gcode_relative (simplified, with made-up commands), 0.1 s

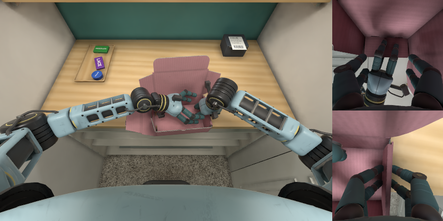R 436 -173 35, 27 -4 -96, 14 -99 8, 10, tips 19 -14 130, 19 12 128, -19 8 130, -19 -19 129. L 421 -115 90, 14 -87 -47, 99 16 -1, 88, tips 19 52 131, 19 -52 132, -19 -51 131, -19 52 131. Base. Head 0 60. Camera 120 -1 585, 50 0 -86, 0 -100 0

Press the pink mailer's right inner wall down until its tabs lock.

T1 G91 G1 X0.0 Y0.0 Z0.0 A0.0 B0.0 C0.0 S0.0
T2 G91 G1 X0.0 Y0.0 Z0.0 A0.0 B0.0 C0.0 S87.4
